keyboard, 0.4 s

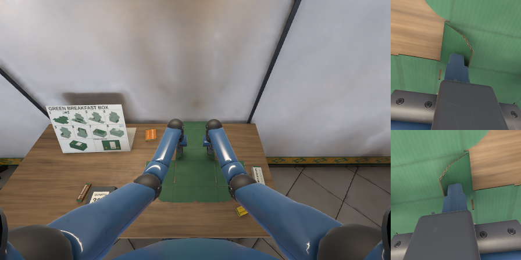R 89 818 485, 0 100 1, 100 0 1, 0. L -94 818 485, 1 100 0, 100 -1 1, 0. Base. Camera 880, 0 79 61, 100 0 0

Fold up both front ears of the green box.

R> d33 r47 s22 L> a37 r48 s21
